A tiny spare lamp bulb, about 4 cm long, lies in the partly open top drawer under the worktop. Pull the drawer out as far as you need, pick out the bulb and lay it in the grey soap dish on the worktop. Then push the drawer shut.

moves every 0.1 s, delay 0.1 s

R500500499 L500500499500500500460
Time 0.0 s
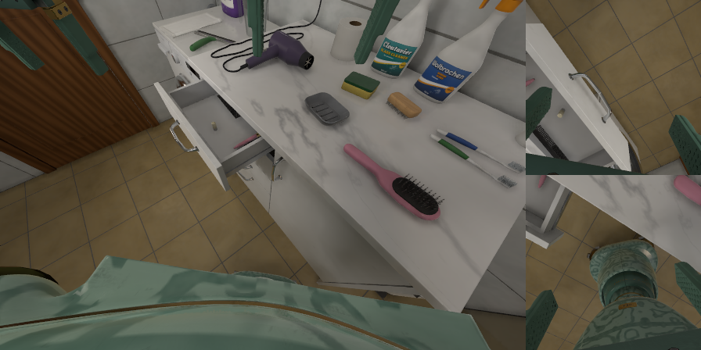C559 R513528308500600500599500487110e578487280 L419542327500600500401500514110e374510274

L500504501500499499460
L500511504500496498460
R500499500 L499522508500492495460
L499534511500489493500
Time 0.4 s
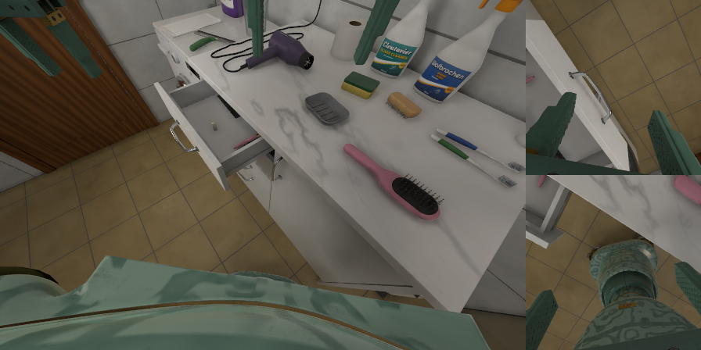C559 R513528308500600500599500487110e578488280 L419546329502600500401502510053e374511274

L498541513500486492500
L498543515500485491500
L498544516500485490500
L499544515500485491500
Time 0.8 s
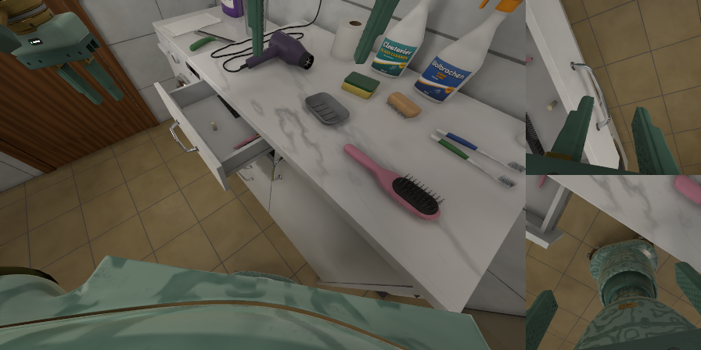C559 R513528308500600500599500487110e578487280 L418561334513599501401513492037e371521274

L498544515500484491500
L498544516500484490500
L498544516501485490500
L498544517501485491500
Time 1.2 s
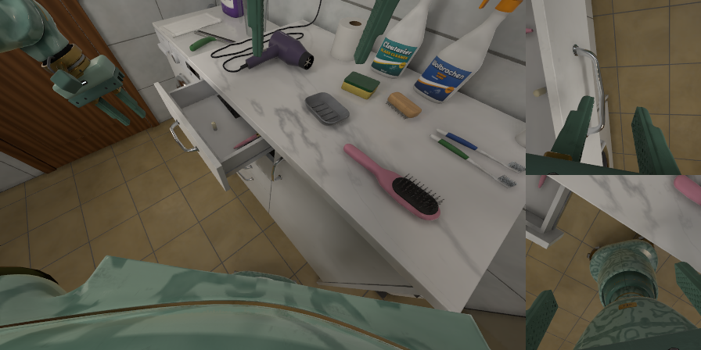C559 R513528308500600500599500487110e578487280 L418581341527596504409527469037e370528274

L499544517500485491500
L502544517500486492500e505507510
L507542516501489494500
L513538514501493496500
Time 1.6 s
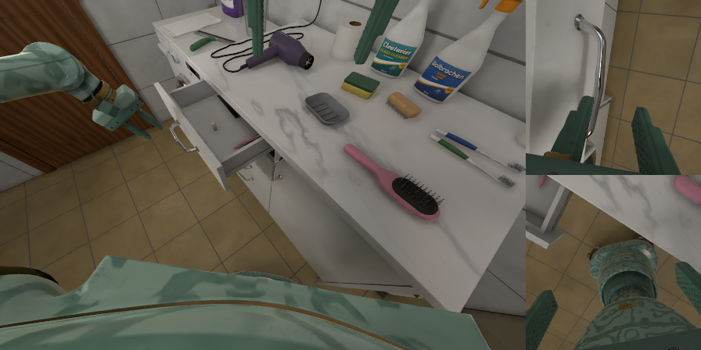C559 R513529309500600500599500487110e578488280 L418603350539592511423539449037e371534277

L517534512500496498500
L518529510
L515524506
L510519503
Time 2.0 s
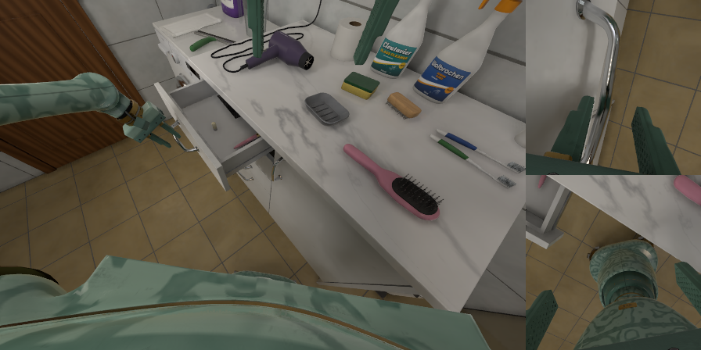C559 R513529309500600500599500487110e578488280 L425618355541590513427541445037e376538285

L506511502
L503504501501500500500
hold
hold
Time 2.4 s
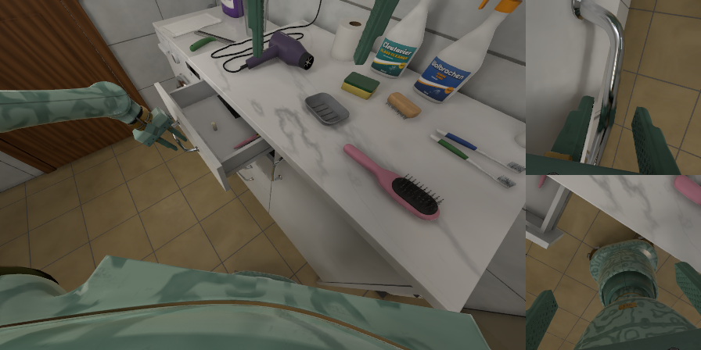C559 R513529309500600500599500487110e578488280 L427622356541590514427541445037e379540288

hold
L500500499
L500499499
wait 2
L500499500500500500491
L503498502
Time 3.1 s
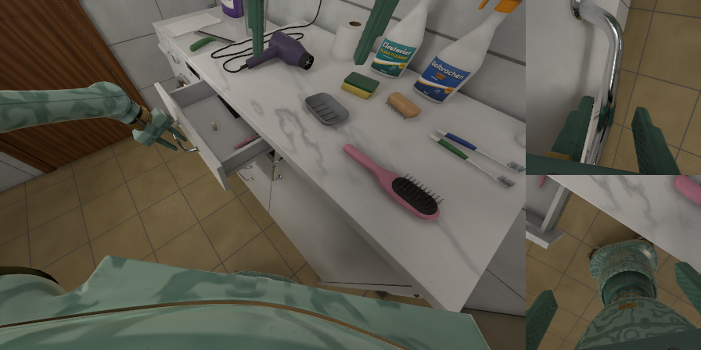C559 R513529309500600500599500487110e578488281 L427622355541590514427541445037e378540288

L506496503
L504497502
hold
L500499500
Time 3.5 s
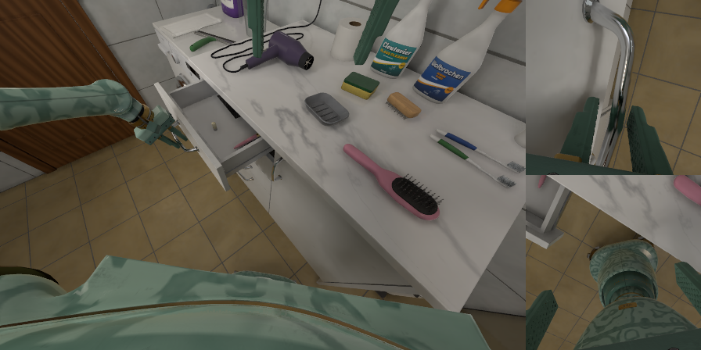C559 R513529309500600500599500487110e578488281 L429621356541590514427541445028e379540289

L500499500500500500472
hold
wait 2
L500499499
L493499494
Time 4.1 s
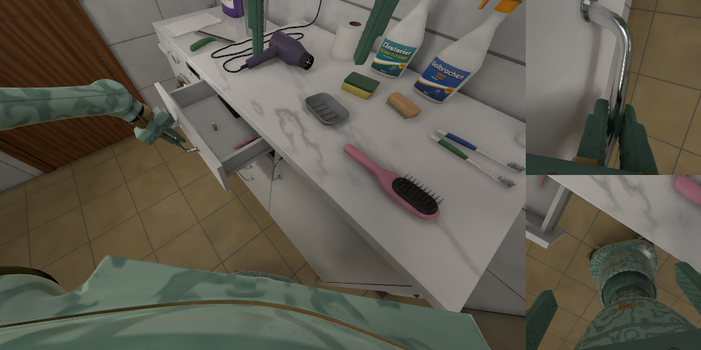C559 R513529309500600500599500487110e578488281 L429621356541590514427541446012e379540289

L486499488
L477499481
L473499478
L474499479
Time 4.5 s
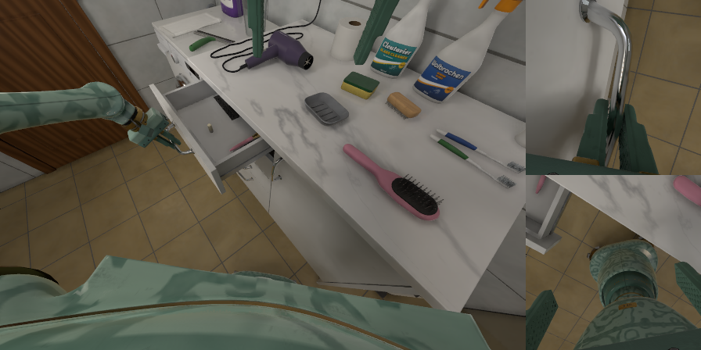C559 R513529309500600500599500487110e578488280 L424621353541590514426541447012e375540284

R501499498 L481499484
L490499491
R501500499 L498499497499498499522
hold
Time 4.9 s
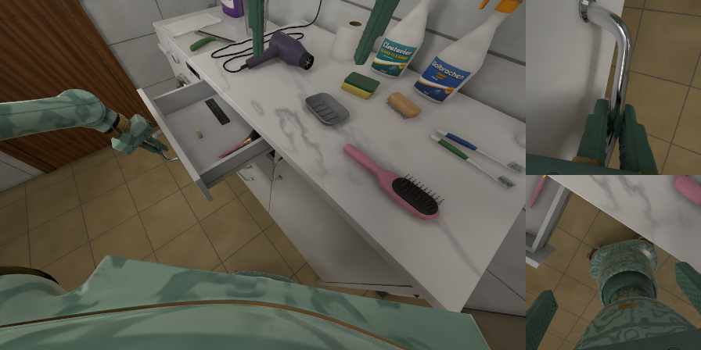C559 R513529309500600500599500487110e579488280 L415621347541590514426542447012e371540277

L501499500499498500500
hold
hold
hold
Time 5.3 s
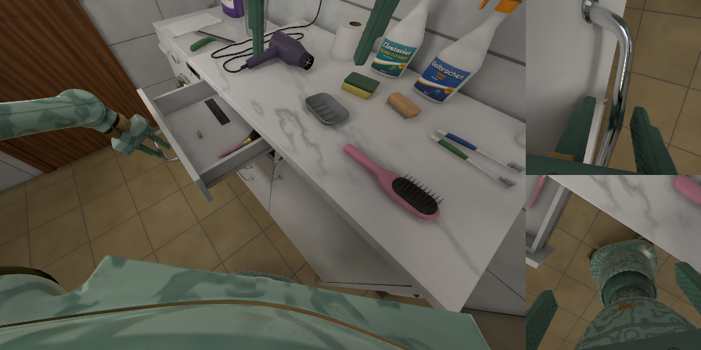C559 R513529309500600500599500487110e579488281 L416621347541590514427541446034e371540277

hold
L497493498
L493485496
R500499499 L491475495
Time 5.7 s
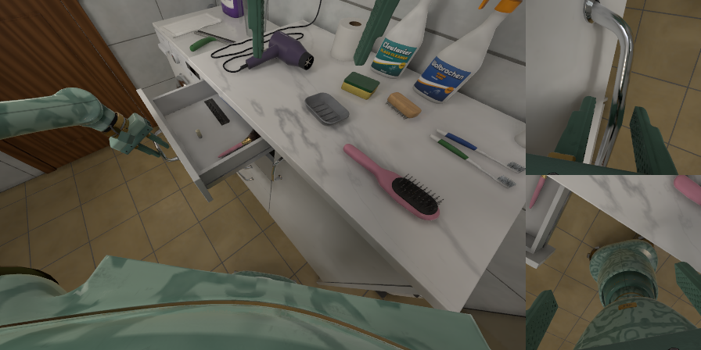C559 R513529309500600500599500487110e579488280 L415619346541590514427541445034e371540276

L490468495
L493460497
L499454500499500500512
L506453504499499502500
